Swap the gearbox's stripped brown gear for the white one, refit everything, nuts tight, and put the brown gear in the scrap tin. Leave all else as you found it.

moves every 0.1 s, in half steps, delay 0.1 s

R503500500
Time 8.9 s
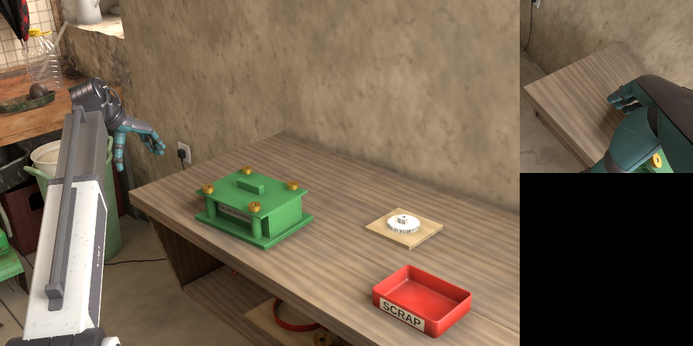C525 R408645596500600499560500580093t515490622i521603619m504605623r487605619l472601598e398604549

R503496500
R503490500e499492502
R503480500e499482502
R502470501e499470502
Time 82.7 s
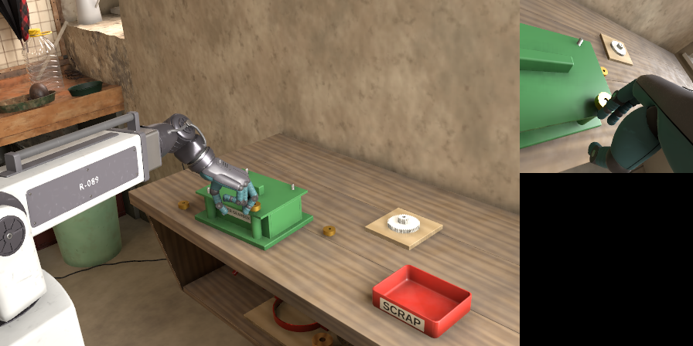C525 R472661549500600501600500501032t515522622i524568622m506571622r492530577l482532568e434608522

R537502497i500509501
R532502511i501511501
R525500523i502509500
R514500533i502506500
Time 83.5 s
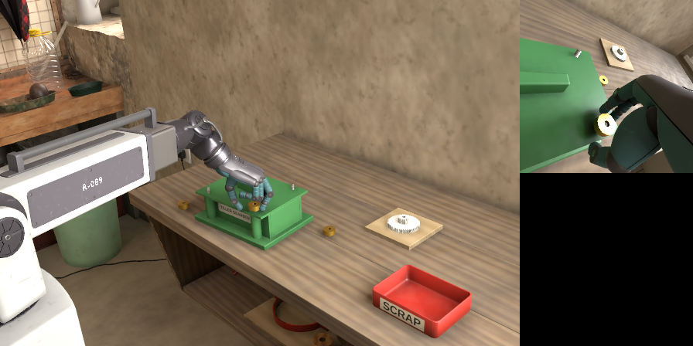C525 R480661553500600500600500501039t515522622i524578623m506575623r492532578l482532570e441608528

R484502525i500497500m500496499
R471500515m500495499
R466500503m500494499
R468500489m500492499
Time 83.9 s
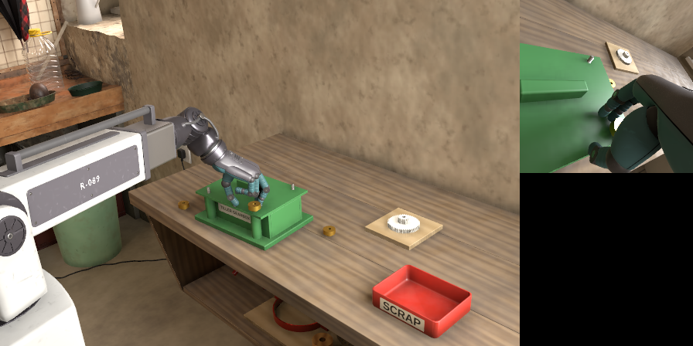C525 R477661559500600500600500501038t515522622i524573623m507578623r492532578l482532570e438608533

R474500475m499492499
R487500466m498493499
R501502462
R508504462m498501500
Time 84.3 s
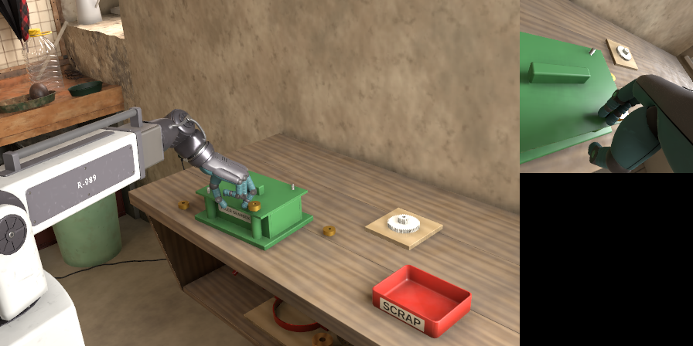C525 R471661556501600501600499501034t515522622i524573623m507568622r492532578l482532570e433608529

R510502467m499503501
R516500469m500504501
R526500472i499505501m501504501
R534500482i500507501
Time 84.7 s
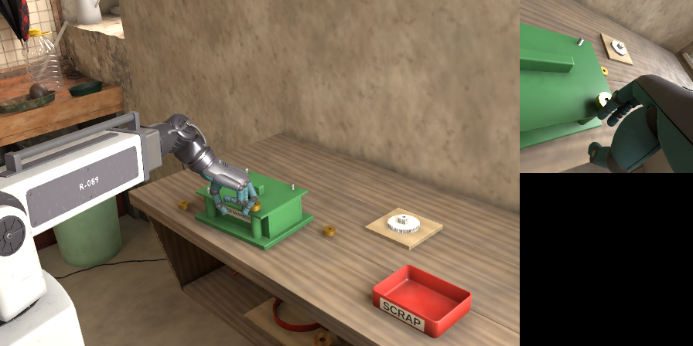C525 R472661549500600501600500501032t515522622i524568622m505570622r492532578l482532570e434608522

R537502497i500510501
R534502513i501511501
R526500525i501510501
R523498532i502507500
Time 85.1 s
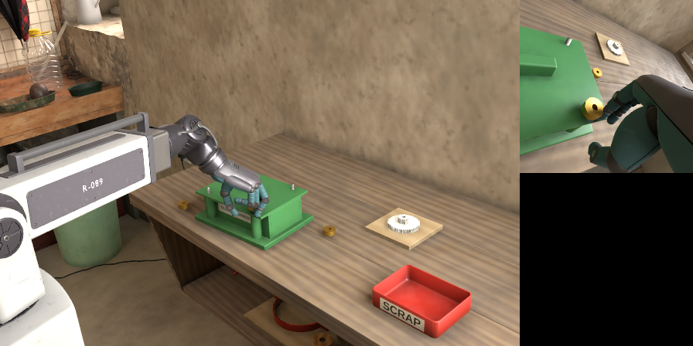C525 R478661546500600500600500500034t515522622i522570623m506573623r492532578l482532570e439608521

R521498531i501501500
R516498519i500496500
Ri500495500
hold
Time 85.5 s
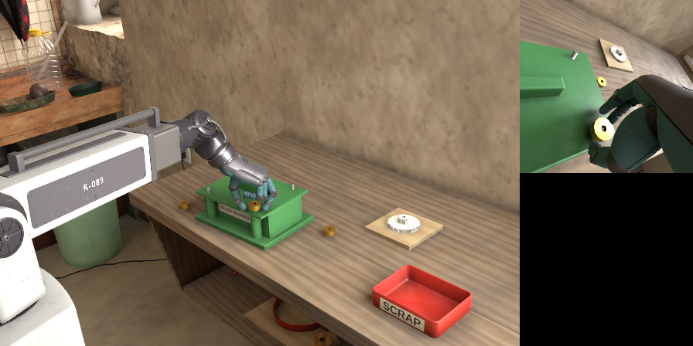C525 R483661553500600500600500500038t515522622i524578623m506573623r492532578l482532570e443608527

Ri500498500
R500500503
R493502515
R482504527
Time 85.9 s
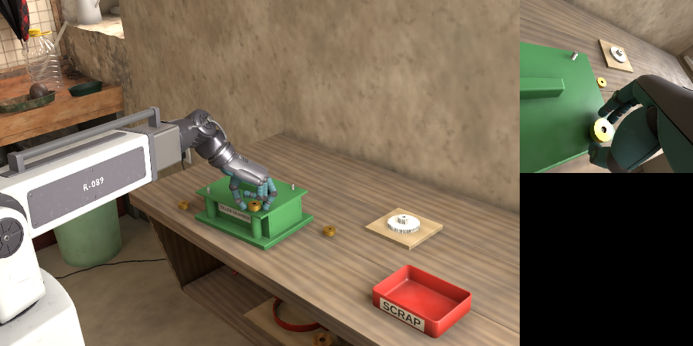C525 R483661553500600500600500501036t515522622i524573623m506573623r492532578l482532570e443608527

R480504530
R481502526
R473500516
R466500503m500494499
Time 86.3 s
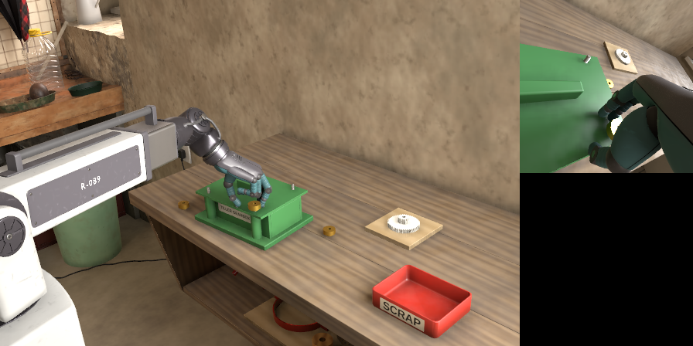C525 R479661559500600500600500500038t515522622i524573623m506577624r492532578l482532570e440608532

R466500487m499493498
R474500475m499492498
R487502466m498492498
R501504462499502502500m498496499
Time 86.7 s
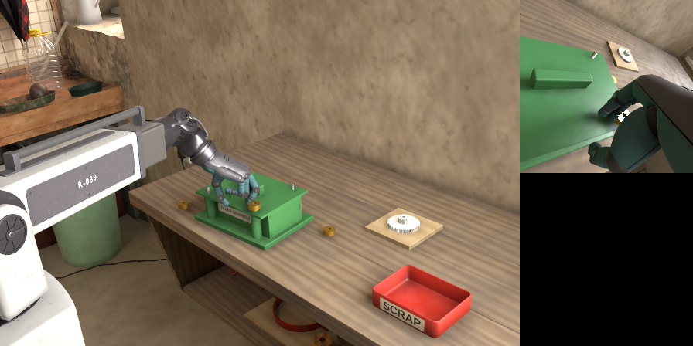C525 R472661559501600501600499501037t515522622i524573623m508575623r492532578l482532570e434608531

R507504464
R510504467m499503501
R517502467m499504502
R525500471i500504500m500504502
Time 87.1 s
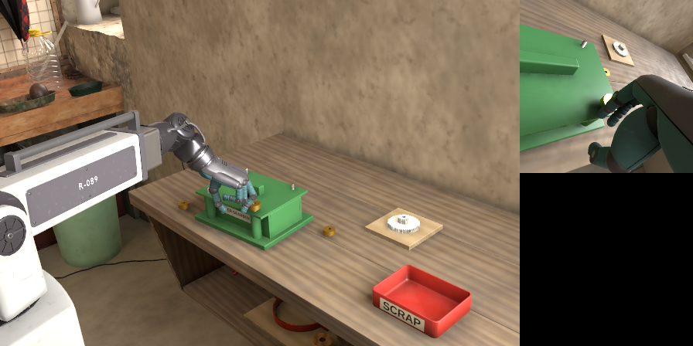C525 R472661550500600500600500501032t515522622i524570623m506568621r492532578l482532570e433608524

R534500482i500507500
R538502495i500509500m501502500
R534502513i501512501
R529500525i502511501
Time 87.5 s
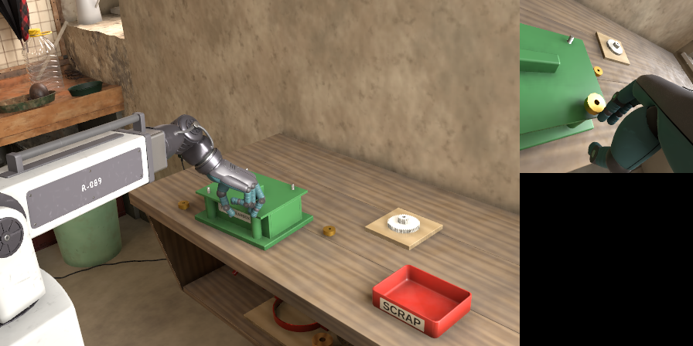C525 R476661546500600500600500501032t515522622i522565622m506572623r492532578l482532570e438608521

R525496532i502508500
R521496531i501502500
R513498519i500497500
Ri500495500
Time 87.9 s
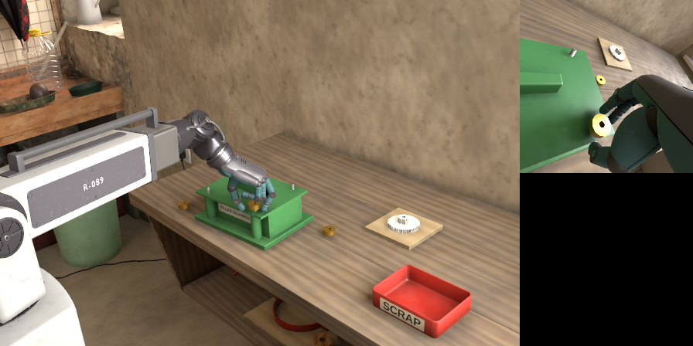C525 R482661551500600500600500500038t515522622i524578623m506573623r492532578l482532570e443608527

Ri500495500
hold
R503500500m500499500
Rt500504500i500496500m500496500
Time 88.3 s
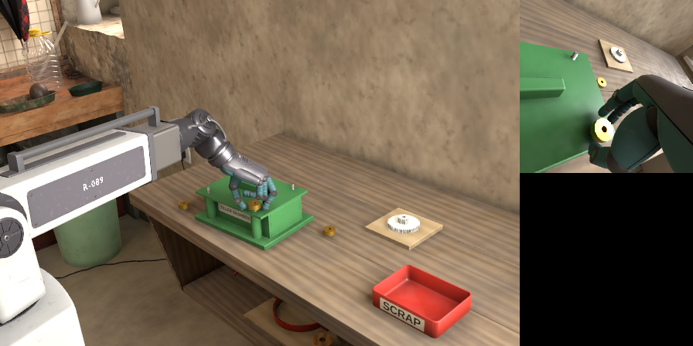C525 R483661553500600500600500500036t515522622i524574623m506573623r492532578l482532570e443608527

R503500500500498500500t500508500i500496500
Rt500504500i500495500m500496500
R500500500500496500500t500503500i500495500m500496500
R502500501500494500500t500498500i500496500m500496500
R503500500500490500500t500501500i499500500m500501500
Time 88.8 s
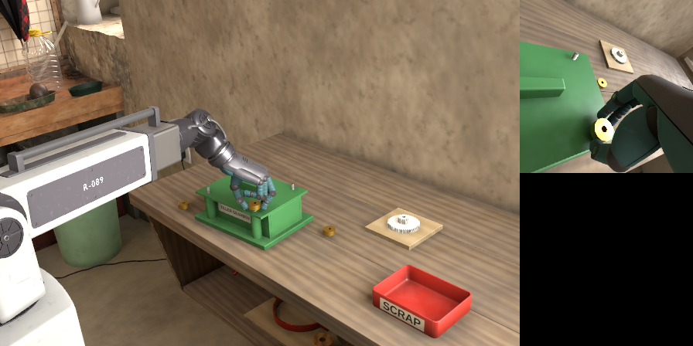C525 R483660553500600500600500502026t515527622i524568623m506568623r492532578l482532570e443608527

R503500500500474500500t501506498i499498499m500498499r500499498l500500499
R501500498500454500500t501513497i499496499m500496498r500499496l501499496
R501502498500426500500t501516496i499493499m500493498
R503500500500406500500t501514496r500499496l502499496
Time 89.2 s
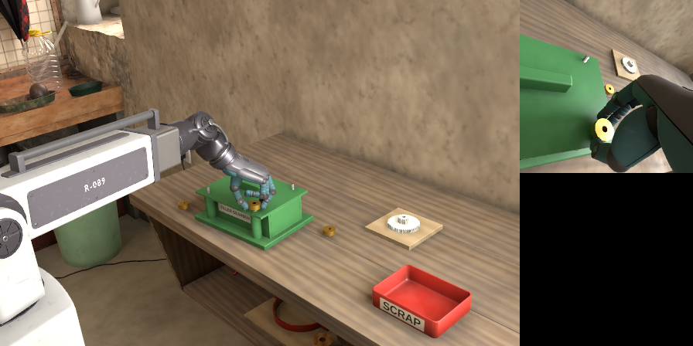C525 R483661553500600500598500517024t515527621i523566623m506567622r492531578l482532570e444608522

R503500500502398501500i499493499m500493498r500499496l502500496
R503500500502398501500r500499496l501500496
R503500500502396501500r500499496l501499496
R504500501502392501500r500499496l500499496
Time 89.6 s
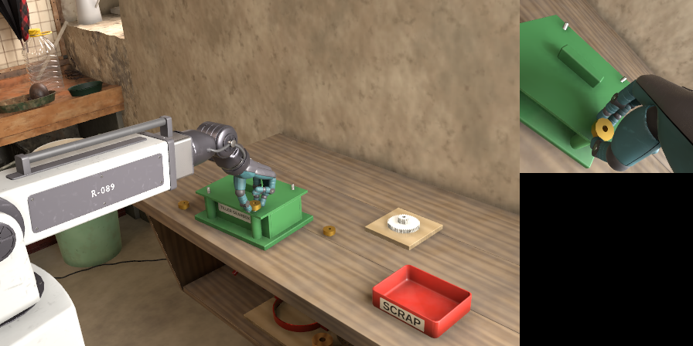C525 R482661553500600499557501582022t515529621i523566623m507566622r492530573l484531563e454607509

R504500501502390501500r500499496l500500496
R502500501502388501500r500499496
R502500501502388501500m499493498r500499496l500500498
R503498500500388503500r500500496l500500498
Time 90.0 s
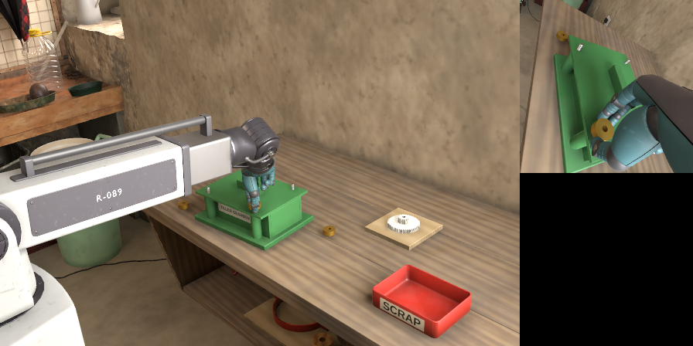C525 R482661553501600499478501597022t516529621i523566623m507566622r492529568l483531559e474608510

R502498501499388502500
R502498501499390502500
R502486501497422503500r500500497
R502470501
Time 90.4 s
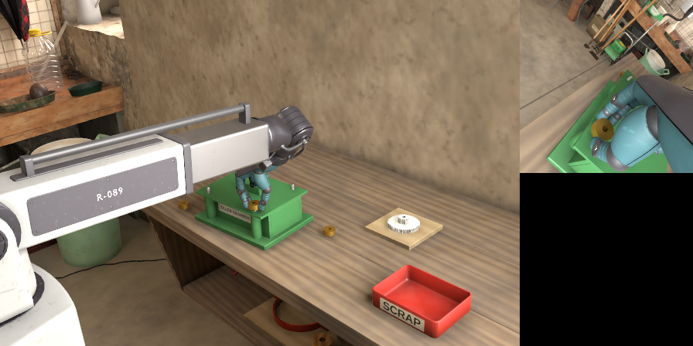C525 R482660553501600501413501549022t516529621i523566623m506566623r492529565l483531557e490608525

R509468489499510502500
R520478473499540502500
R536498454500566500500
R546520439500584500500
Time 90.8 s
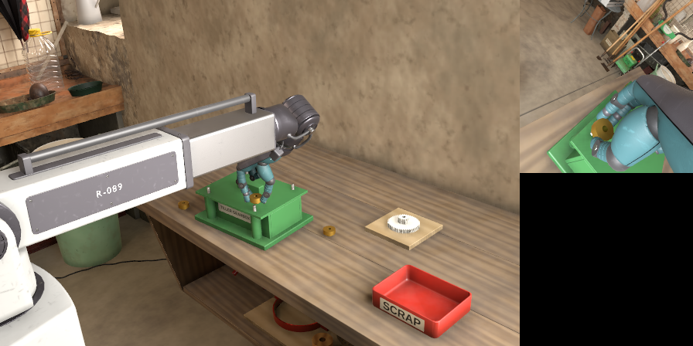C525 R485655550500600500413500549022t516529621i523566623m506566623r492529564l483531556e492603523

R551534430502594501500
R552540429500596500500
R552542432500596500500
R554544430498598499500
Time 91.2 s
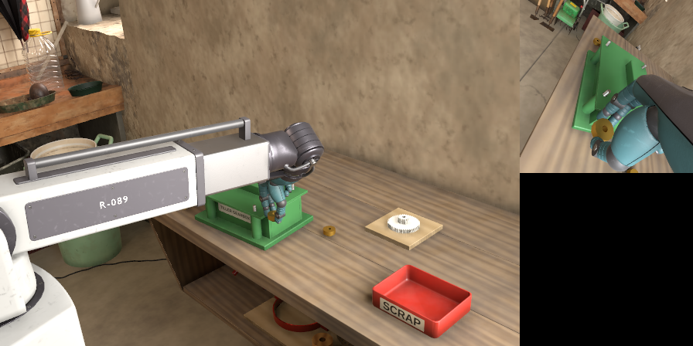C525 R494660538499600500454500589022t516529621i523566623m506566623r492529564l483531556e489608498

R550548432498598499500t500512496
R546556437500598497500
R536560452500590497500
R526564469500580497500
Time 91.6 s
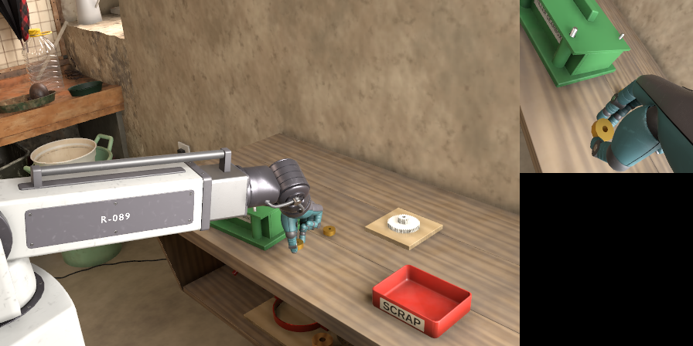C525 R505670523499600500526500597022t515529621i523566623m506566623r492529564l483531556e479617482

R514552486500552497500
R504532498498522499500
R500516500
R500508500
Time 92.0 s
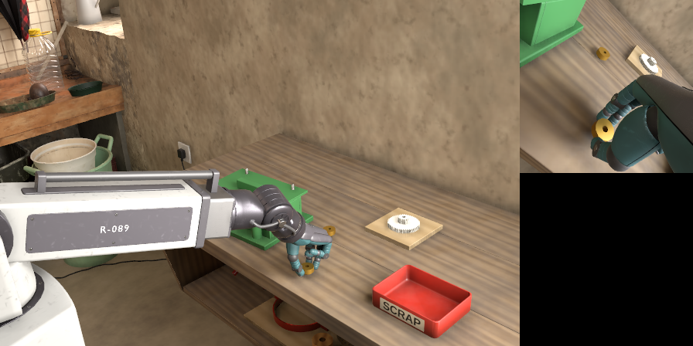C525 R509682517500600501569500572022t515529621i523566623m506566623r492529564l483531556e473625482

R500502500498500499500
hold
R502502501t500511497m500494498
Rt500505499i500497500m500497499r500500499
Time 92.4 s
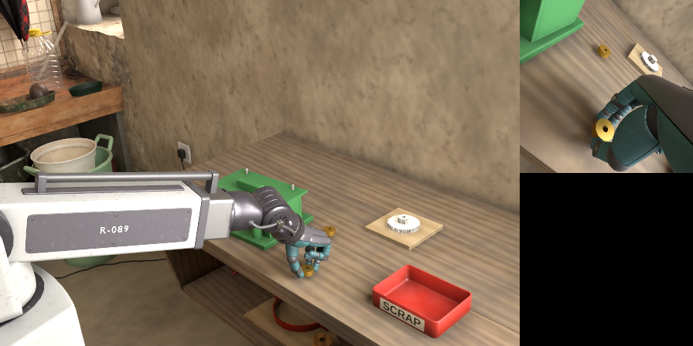C525 R509683517500600500569500572022t515529621i523565623m506566623r492529564l483531556e472626482

Rt501500500i500501500m500501500r500501500
Rt500499500i500501500r499500500
Ri500501500m500501500r500500499
R502486501t500499500i500501500m500501500r500500499
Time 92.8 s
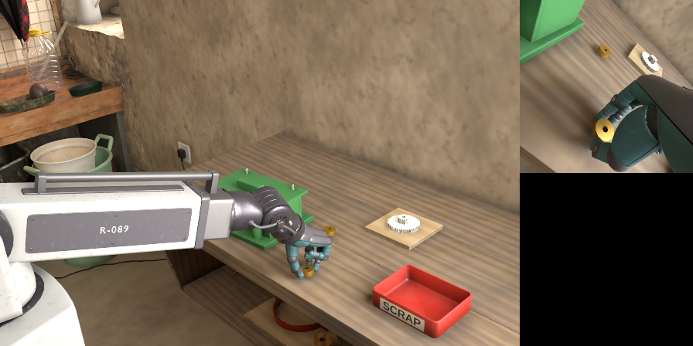C525 R509683517500600500569500572025t515528622i523567623m506567623r492529564l483531556e472626482

R502464501t500498500i500502500m500502500
R497438510t500494500i500507500m500505500r500500502l500500502
R489418525t500493500i500509500m500507500r499501505l500500505
R477420549t500494500m500506500r499500505l500499508
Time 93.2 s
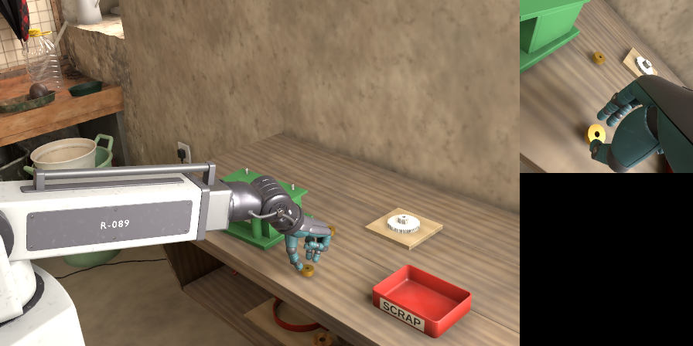C525 R509678517500600500569500572027t515526622i523568623m506569623r493529564l483531556e472620482

R466436574r499502510l500501507
R459456591l500501505
R456468599502498501500r500502506l500501503
R455472600r500501504l500501506
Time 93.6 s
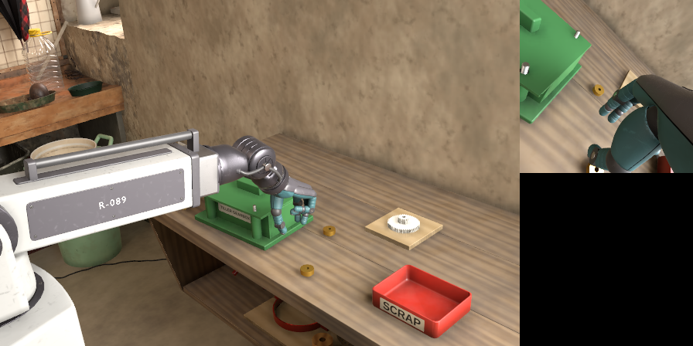C525 R502661532500600499569500572041t515520622i523576623m506576623r492530574l482531564e466608494

R453474599
R454474598
R456474599l500501502
R456476599
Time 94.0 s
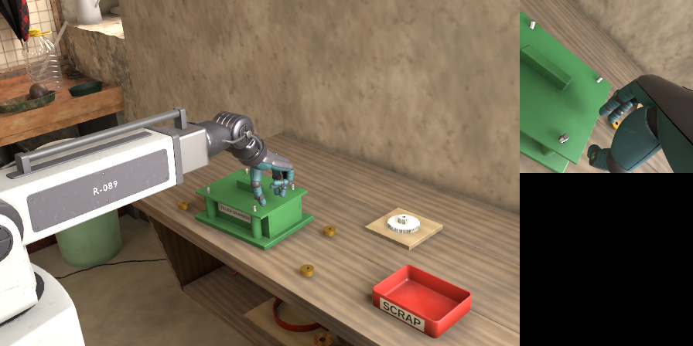C525 R493655552500600500569500573042t515519622i523576623m506576623r492531578l482532569e459603513

R456478596
R463494581
R472514561
R484522534
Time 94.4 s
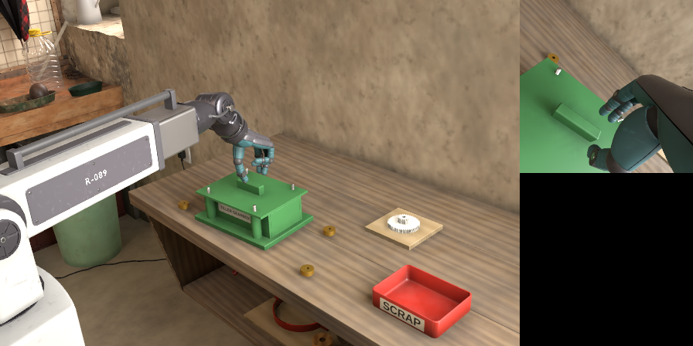C525 R482651575500600500569500573042t515519622i523576623m506576623r492531579l482532570e452600531

R495520512
R502512501
hold
hold
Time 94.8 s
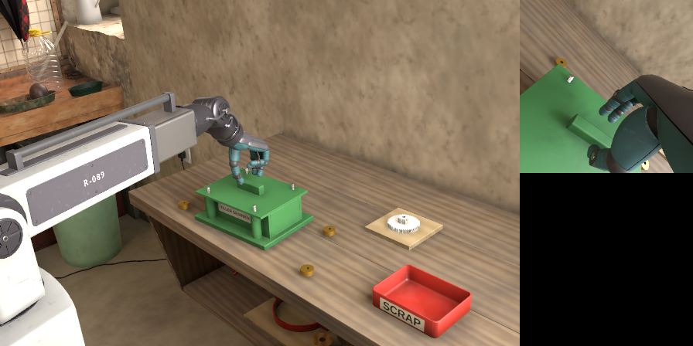C525 R479655579500600500569500573042t515519622i523576623m506576623r492531579l482532570e451603535

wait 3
R503500500
hold
hold
R501512498i500496500m500499500
R501524498t500504500i500493500m500496500
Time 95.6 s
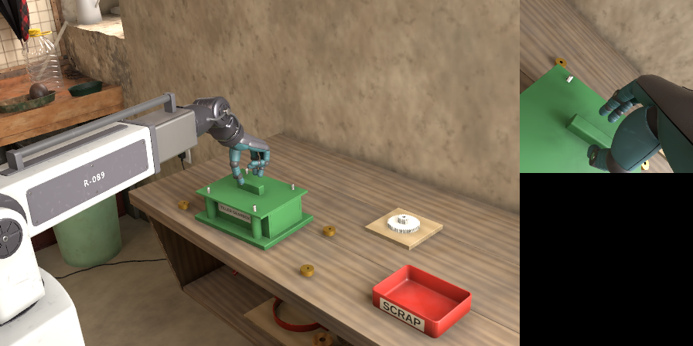C525 R480655579500600500569500573042t515519622i523576623m506576623r492531579l482532570e451603535

R500528500t500505500i500492500m500495500
R500524500i500492500m500495500
R503512500t500504500i500492499m500495500
R503504500500498500500t500504500i500492499m500495500
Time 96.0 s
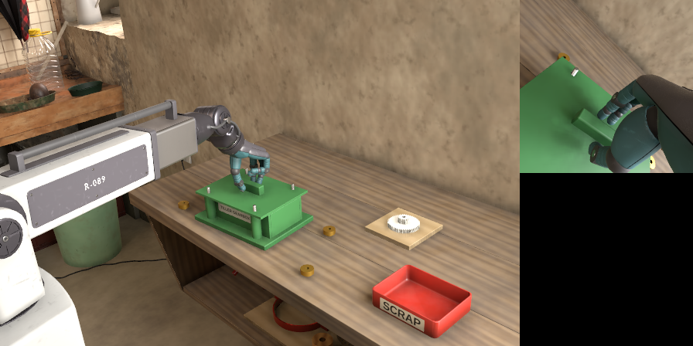C525 R479660579500600500569500573033t515523622i523569623m506572623r492531579l482532570e451607535

Ri500493499m500495500
Rt500504500i501500500m500495500
Rt500504500i500502500m500495500
Rt500504500m500495500
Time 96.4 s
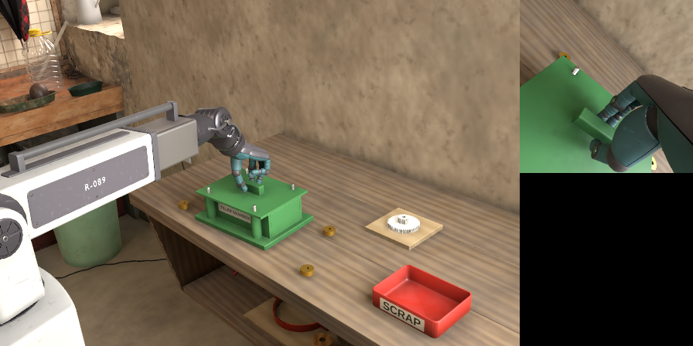C525 R480660579500600500568500573022t515527622i524563623m506565623r492531579l482532570e451608535

Rt500505500m500495500
Rt500505500m501500500
Rt500505500m500500499
Rt501509497i499493499m500493497r500500499
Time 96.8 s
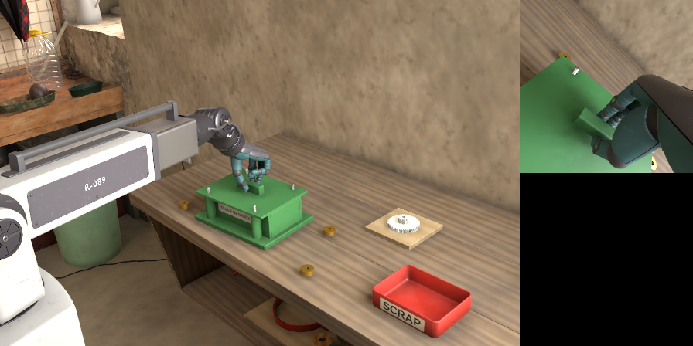C525 R480660579500600500568500573017t515532622i524564623m506563624r492531579l482532570e451608535

Rt504528486i498482495m499481492r500499496l501500498
Rt507543471i496473490m498472485l501499496
Rt509546465i495471488m497470482r500499496
Rt509547465i495471488m497470482r500499496l501499496
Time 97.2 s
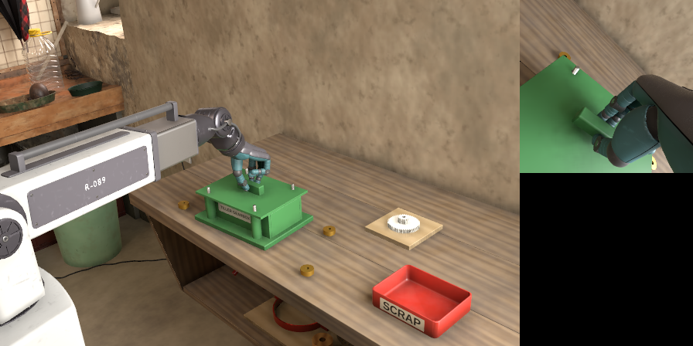C525 R480661579500600500568500573012t515534621i524561623m507561623r492531576l483532568e451608535

R500498500r500499496l501499496
R500490500r500499496
R503480500r500499496l501500496
R503466500r500499496l501500496
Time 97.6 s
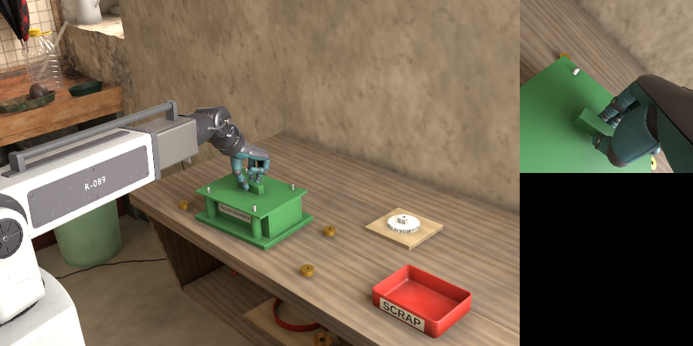C525 R480660579500600500568500573011t515535622i523561623m506561623r492529572l483530563e451608534

R504456501
R519448511t509547464r500499496l500500497
R540452524
R560468538r500500496l500500498
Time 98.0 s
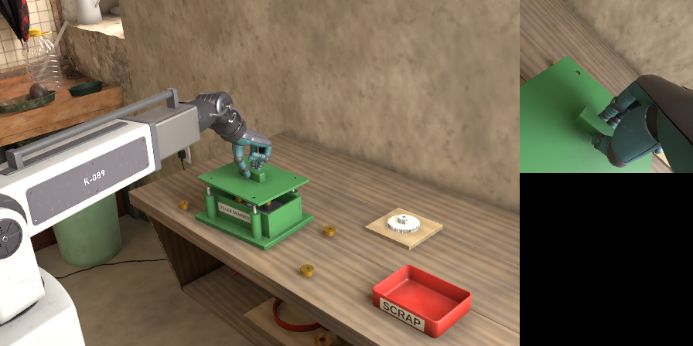C525 R481652580500600500568500573011t516534622i523561623m506560623r492529568l484531559e452601536

R573484546
R581492550
R582496551500502500500r500500497
R584496550
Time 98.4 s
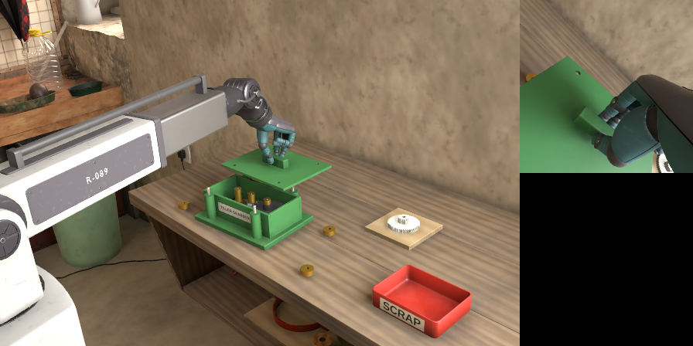C525 R498649591500600500568500573011t516534622i523561623m506560623r492528565l483531557e466598546

R581496550
R581498550
R578502547501502498500
R563514540
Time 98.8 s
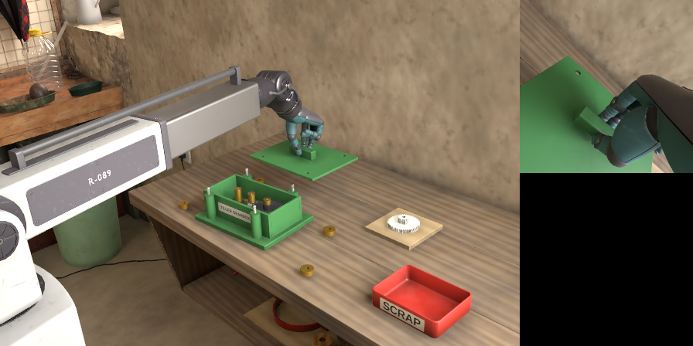C525 R516649603499600499569501573011t516534622i523561623m506560623r492528564l483531556e483598558

R548530530
R527548515
R509564502
R500574497
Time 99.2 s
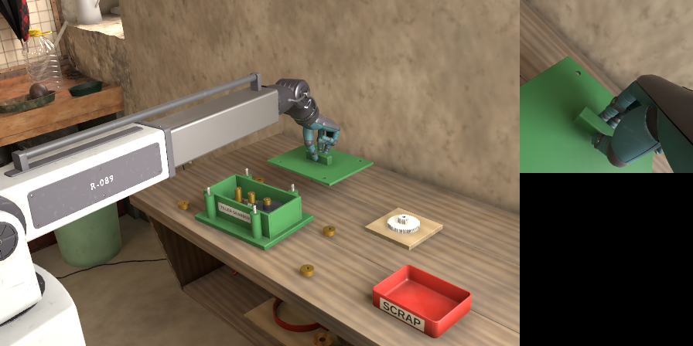C525 R525659608500600500569501572011t516534622i523561623m506560623r492528564l483531556e493605566

R497576497
R498566499t507547464
R500554497
R500540497
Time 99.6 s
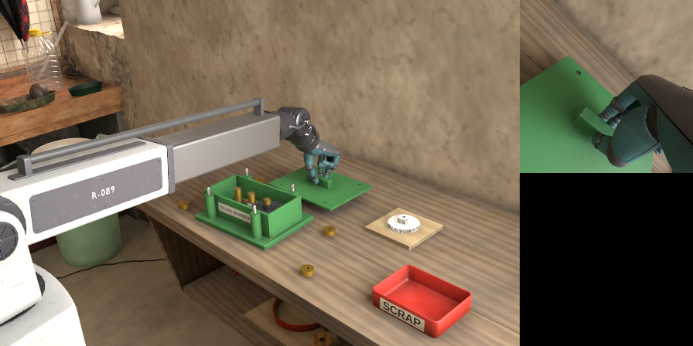C525 R524675608500600500569500572011t516534622i523561623m506560623r492528564l483531556e493620566

R501524498
R500508500
hold
R500498497
hold
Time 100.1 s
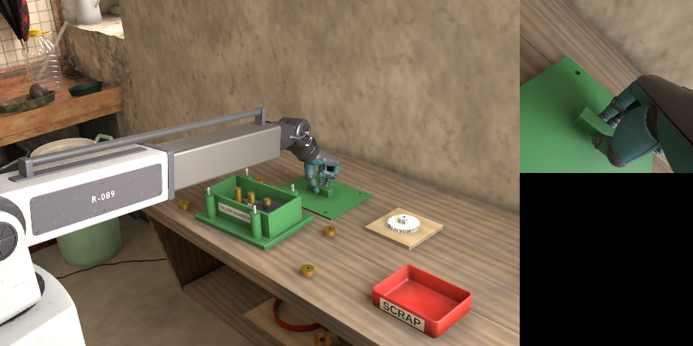C525 R524681608500600500569500572011t515535622i523561623m506560623r492528564l483531556e493626566

R501502498t504539476i497478492m499478488
Rt501515494i499492498m500492496r500500499
Rt501500500i501500500m500501500r500500501
Rt501499500i504501500r499500500
R500500500i501501500m500501500r500500499
